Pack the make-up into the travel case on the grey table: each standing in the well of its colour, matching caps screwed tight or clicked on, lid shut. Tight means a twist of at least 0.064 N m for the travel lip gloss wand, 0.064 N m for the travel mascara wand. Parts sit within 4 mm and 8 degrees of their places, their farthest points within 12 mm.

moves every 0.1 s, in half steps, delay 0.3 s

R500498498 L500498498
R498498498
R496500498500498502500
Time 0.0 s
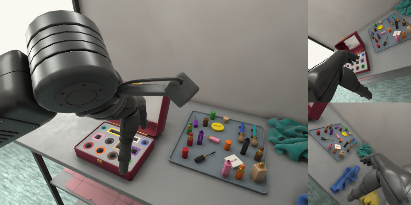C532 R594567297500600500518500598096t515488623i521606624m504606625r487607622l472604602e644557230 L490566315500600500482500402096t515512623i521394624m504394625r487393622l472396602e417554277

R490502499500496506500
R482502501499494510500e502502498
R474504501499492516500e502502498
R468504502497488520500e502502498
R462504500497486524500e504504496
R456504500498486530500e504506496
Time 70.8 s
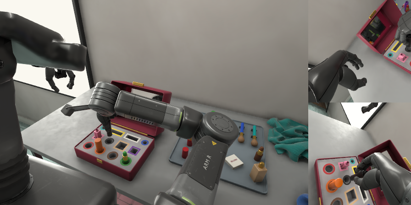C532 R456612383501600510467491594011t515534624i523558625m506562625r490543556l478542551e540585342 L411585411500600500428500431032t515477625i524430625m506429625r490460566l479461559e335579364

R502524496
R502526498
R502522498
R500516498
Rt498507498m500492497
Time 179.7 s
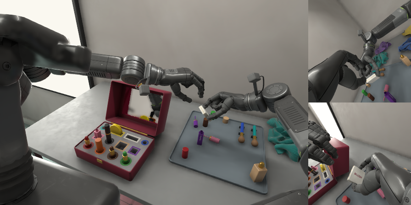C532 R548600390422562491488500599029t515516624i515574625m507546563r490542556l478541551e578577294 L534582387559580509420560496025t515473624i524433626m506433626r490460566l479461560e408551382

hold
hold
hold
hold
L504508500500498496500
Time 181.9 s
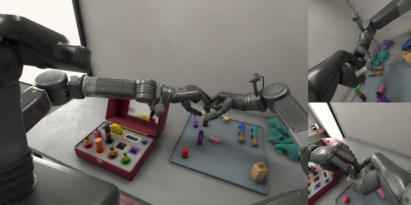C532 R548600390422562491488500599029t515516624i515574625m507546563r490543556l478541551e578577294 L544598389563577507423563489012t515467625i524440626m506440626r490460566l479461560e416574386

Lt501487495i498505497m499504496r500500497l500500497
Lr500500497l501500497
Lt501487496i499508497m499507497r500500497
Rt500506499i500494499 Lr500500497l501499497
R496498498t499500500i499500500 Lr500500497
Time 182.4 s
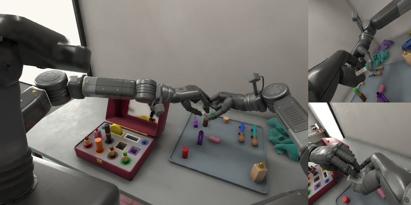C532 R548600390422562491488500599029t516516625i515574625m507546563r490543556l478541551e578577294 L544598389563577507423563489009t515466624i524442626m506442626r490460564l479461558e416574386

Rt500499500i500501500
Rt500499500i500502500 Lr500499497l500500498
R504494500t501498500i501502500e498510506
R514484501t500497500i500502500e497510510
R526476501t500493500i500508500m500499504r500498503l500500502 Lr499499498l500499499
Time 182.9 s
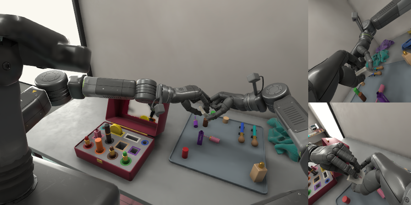C532 R548600390422562491488500599032t515514625i514576626m507546563r490543556l478541551e578577294 L544598389563577507423563489008t515466624i524443626m506442626r490460560l479460554e416574386

R532470502t499496500i500507500m500498507r500497504l500499503
R530470502m500498507r500498506l500498506 L490500495498498500500
R522474503t500501500m500500506r500499505e493504516 L477502489496494504500r500499499l500499499
R512484499m500500504r500499503l500500503 L459504482494488508500
R504494498m500500503r500500502l501500502 L445504479495482510500
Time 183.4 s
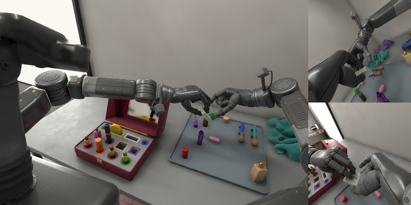C532 R554595391422562491488500599040t515509625i515583626m507544568r490541559l478541553e578577296 L544598389563577507423563489008t515466624i524443626m506442626r490458557l479459552e416573386

R500494498r500500502 L430508472493478512500
L420512468489474517500e456502508
Rr500500502l500500501 L412514467487470519500e460486504
L412514467487470521500
L412514471487470521500
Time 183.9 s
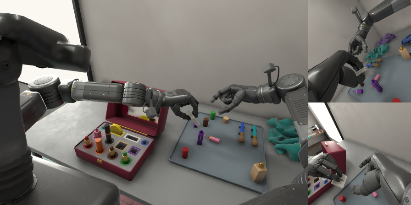C532 R557593391422562491488500599039t515510625i515584625m507543574r490540565l479539558e577578298 L531600384555583511421556474008t515466624i524443626m506442626r490458556l478459551e408578389

L415516478487470523500
L421516488487470521500
L428516494487470521500e484472497
L430516502487468523500
L436516509487470523500
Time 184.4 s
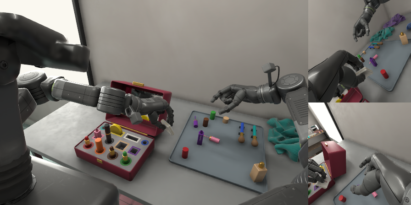C532 R557593391422562491488500599039t515510625i515584625m507543574r490540566l479539559e577578298 L508605378536592513424538448008t515466624i524443626m506442626r490458556l478459551e399575389

L441516517487470521500
L443516525487470521500
L447514529487470521500
L450514531489470521500e494488498
L457514526491474516500e496490498
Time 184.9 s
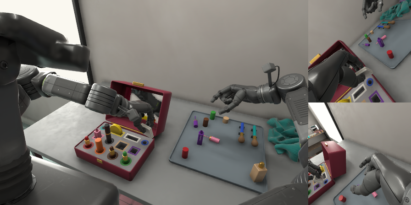C532 R557593391422562491488500599039t515510625i515584625m507543574r490540566l479539559e577578298 L491610380516598509436518425008t515466624i524443626m506442626r490458556l478459551e394570389

L463512522491478515500e498492498
L471512518493484510500
L482518509496490506500
L490518503
hold
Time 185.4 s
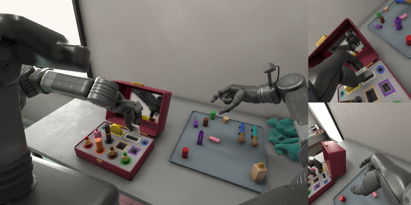C532 R557593391422562491488500599039t515510625i515584625m507543574r490540566l479539559e577578298 L479614387499600502455501411008t515466624i524443626m506442626r490458556l478459551e392568388

hold
hold
Rt500499500i501501500m500500501
Rt500495501i502507501m499501512
Rt500487500i505513500m498510532
Rt500482499i506515500m499538547
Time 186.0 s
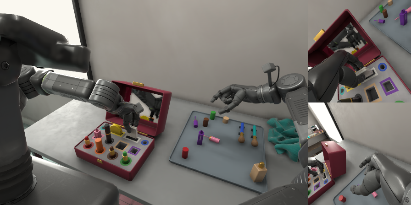C532 R557593391422562491488500599039t515510625i515584625m507543574r490540566l479539559e577578298 L478617388498600500457499410008t515466624i524443626m506442626r490458556l478459551e392569388

Rt500484498i507515498m501559537
Ri504509498m502546517
Rm501529502 L498498500
hold
hold
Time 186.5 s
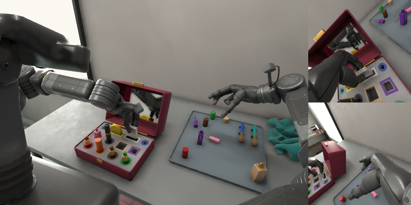C532 R557593391422562491488500599092t515490624i523604625m505589626r490540566l479539559e577578298 L478617387498600501457499410008t515466624i524443626m506442626r490458556l478459551e392569388

R494502498500502494500t500505501i500491501m500492500 L498504498500498502500
R492506498499506488500t500510501i500485501m500488500 L498510498
R490510497499508482500t500515501i500486501m500489500 L498514498
R486516497499510476500t500513500i500488500m500489500 L498514498502500500500
R482522499496512470500t500512500i500488500m500488500 L498514500
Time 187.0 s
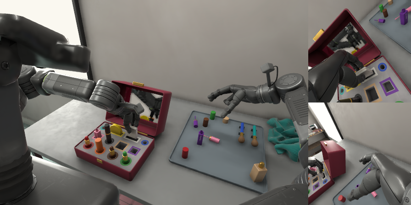C532 R556594391424564491489501599095t515491624i523600625m506601626r490540566l479539559e577578298 L478618388497600500458499409008t515466624i524443626m506442626r490458556l478459551e392569389

R480524499496514466500t500513500i500489500m500488500 L498514500
R478526497498514464500t500513500i500488500m500488500 L498516498
R478526497498516464500t500511500i500489500m500488500 L498516498
R480526497498516462500t500509500i500495500m500489500 L498510498
R478526499498516462500t500502500i500496500m500494500
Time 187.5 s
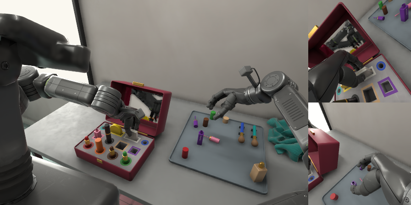C532 R553600391441581496500504600054t515512624i523580625m506582626r490540566l479539559e578575292 L478622388497600501458500409008t515466624i524443626m506442626r490458556l478459551e393571389

R478528499498514464500t500503500m500497500e494472506
R478528499496514464500t500501500
R480528497496514464500t500506499i500497499m500496499r500500498l500500499
R480526499496514466500t500501500i500499500m500499500r499500500l500500501
R482522499498514470500t500501500i500501500m501501500 L498498498
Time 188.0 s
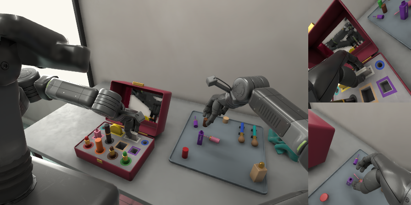C532 R550608391470595501515504599034t515522624i523570626m506570626r490540566l479539559e578570290 L478624388497600501458500409008t515466624i524443626m506442626r490458556l478459551e393573389

R484516499499510476500r500500501
R488514499499508482500i500501500m500501500
R492508498499506488500
hold
hold
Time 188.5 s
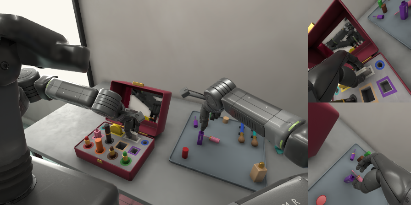C532 R547615391496600501526500596031t515524624i523570625m507570625r490540566l478539560e576565294 L478624388497600501458500409008t515466624i524443626m506442626r490458556l478459551e393573389

hold
R498498500
hold
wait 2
R498510498
R498524498
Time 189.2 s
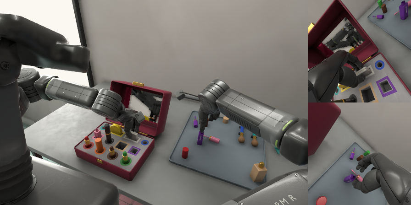C532 R546616391500600501528500596031t515524624i523570625m506570625r490540566l478539560e575564296 L478624388497600501458500409008t515466624i524443626m506442626r490458556l478459551e393573389

R498534498
R498534498500502498500
R498530498
R498522498500500500500
R498510498
R498502498
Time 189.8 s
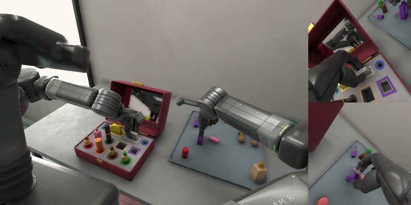C532 R546623391500600500529500596031t515524624i523570625m506570625r490540566l478539560e576567297 L478624388497600501458500409008t515466624i524443626m506442626r490458556l478459551e393573389

hold
hold
Rt500505500i500495500m500495500 Lt502487496i498509497r500499500
R498500500
Rt500505500i500495500m500495500
Rt500504500i500495500m500495500
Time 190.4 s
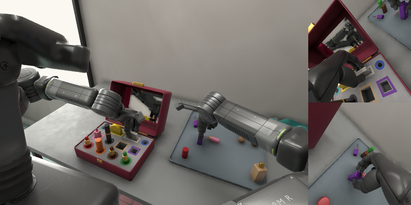C532 R546626391500600500529500596031t515524624i523570625m506570625r490540566l478539560e576568297 L478624388497600501458500409008t515466624i524443626m506442626r490458556l478459551e393573389

Rt500504500i500495500m500495500
Rt499504500i500495500m500495500
Rt500502499i500499499m500499499
Rt500507498i500498499m500498498r500500499l500500498
Rt501511496i499496498m500496497r500500497
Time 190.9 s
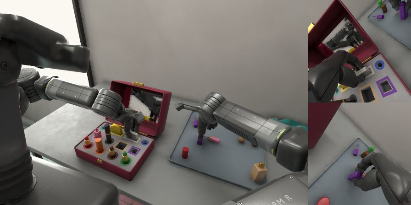C532 R546626391500600500529500596018t515530625i524562626m506562626r490540566l478539560e576569297 L478624388497600501458500409008t515466624i524443626m506443625r490457556l478458551e393573389

Rt501512497m500495498l501500497
Ri499495498m500494498r500500497
Rr500500497l501501497 Lt501493499i499504499m500503499
Rt501510497r500500497 L498500500t500499500i500501500m500501500
R496488498r500500497l500500498e496490504 Lt500501500i500499500m500499500
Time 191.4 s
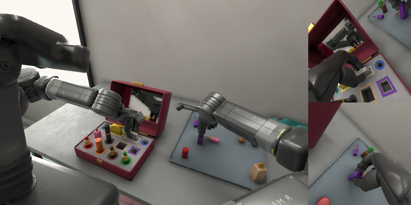C532 R546626391500600500529500596016t515531624i523562625m506562625r490540564l479539557e576569297 L478624388497600501458500409008t515466624i524443626m506443625r490457556l478458551e393573389

R496472498r500500497l500500498e496482500 Lt500501500i500498500m500498500
R482460495 L498488498t500502499i500497499m500497499
R459460486500502500500r500501498l500501498 L498472498i500497500m500497500
R433468477500506500500 L496452498t500505500i500493500m500495500r500502503l500500502
R412472473500508500500 L492436500t500502500i500495500r500503504l500501503
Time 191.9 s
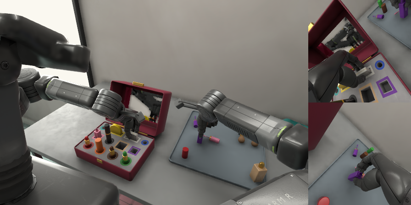C532 R546623391500600500529500596016t516531624i523562625m506562625r490540559l479540554e576567297 L478624388497600501458500409013t515468625i524441626m506441626r490457556l478458551e393573389

R398474469500506500500r499501499l500501498 L476430507500504500500r500502506l501502506e472462491
R392478466500506500500e468464544 L449432517500508498500r500500504
R392476466500508500500 L423440524498512498500r500500503l500500503
R392476466498508500500r500501499 L405452529498514498500r500500502l500500502
R392476468498508502500 L402460533500514498500r500500502l500500502
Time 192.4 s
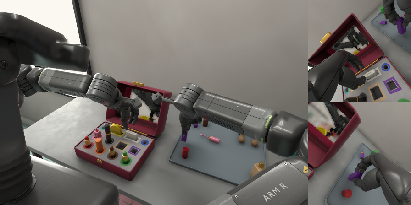C532 R526616385500600501533500594016t516531624i523562625m506562625r490541557l478542551e573561301 L475611389497600501456500410021t515471624i524435625m506435626r490460561l479460556e390566388

R394478467500508502500e443460557 L401466531500514498500r500500502e392510462
R396478465500508502500e433456558 L401464531498516500500r500500502
R402478467500506500500e431460554 L403462531498516500500
R414488470498506500500e432470550 L402464533500516500500
R435504477 L404466533500516498500l500501501
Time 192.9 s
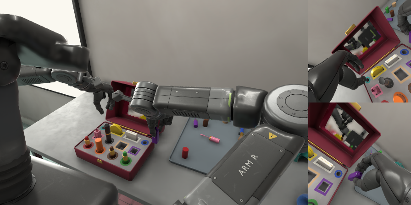C532 R499611376499600501540500592016t516531624i523562625m506562625r490542556l478542551e561551315 L451600397499600501446500416021t515471624i524435625m506435626r490459565l479460559e363566382

R459516486500502502500 L405464531500514500500
R484524493 L411466529500514500500
R498520496 L421468526500514500500
R502510498 L435474521498512500500
L449478517500508500500
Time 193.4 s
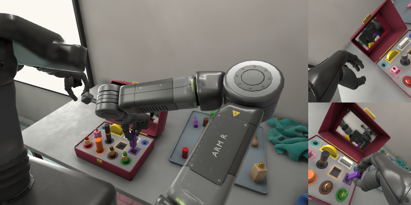C532 R481611371499600501544500590016t516531624i523562625m506562625r490542556l478542551e546545326 L425591405500600500434500424021t515471624i524435625m506435626r490460566l478461560e341571368

L462484510500506500500
L478490505
L492494500
hold
hold
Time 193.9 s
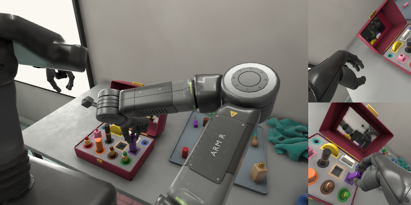C532 R481613371498600500544500590016t516531624i523562625m506562625r490542556l478542551e545546328 L411586410501600500428500430021t515471624i524435625m506435626r490460566l478461560e333574361

hold
hold
R504498496 L506498498
hold
hold
R502498498
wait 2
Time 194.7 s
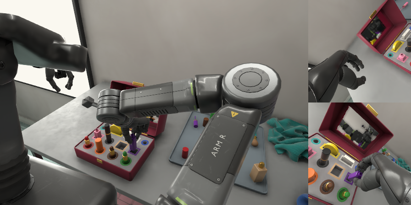C532 R481613370498600500544500590016t516531624i523562625m506562625r490542556l478542551e546546328 L411585411500600500428500430021t515471624i524435625m506435626r490460566l478461560e333574361

R502504498500502498500
R502510498498502494500
R500514498
R500516498
R502520498
R502522498
R502524498
